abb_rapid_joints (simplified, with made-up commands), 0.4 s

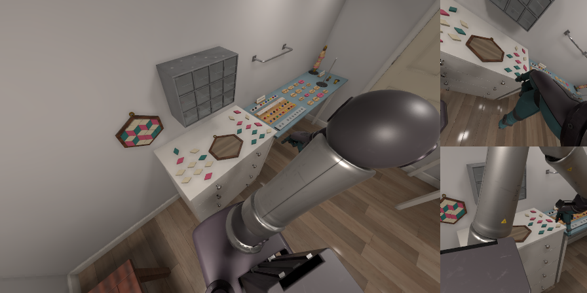R joints 94 20 20 109 40 50 -102, 258 -363 240, 0 0 -100, 100 0 0, 72, tips 15 -12 123, 16 105 124, 6 43 74, -10 40 67, -21 38 60. Torso joints 766. Base. Camera 10 124 796, 57 -26 -78, -41 -91 0
MoveAbsJ [94.2,19.8,19.7,109.1,39.7,49.7,-101.8], v10, fine, tool0;
g_MoveTo 71.8;
Set_thumb [15.1,-12.3,123.0];
Set_index [15.6,105.4,123.8];
Set_middle [5.9,43.5,74.2];
Set_ring [-10.2,39.9,66.7];
Set_little [-21.1,38.4,60.4];
Set_torso [765.9];
Set_base [0.0,0.0,0.0];

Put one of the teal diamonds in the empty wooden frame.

MoveAbsJ [94.1,19.8,19.7,109.1,39.7,49.7,-101.7], v150, fine, tool0;
g_MoveTo 71.6;
Set_thumb [14.9,-12.0,123.1];
Set_index [15.7,105.6,124.2];
Set_middle [5.9,43.5,74.0];
Set_ring [-10.2,40.0,66.2];
Set_little [-21.2,39.3,59.6];
Set_base [1.6,-65.1,2.9];
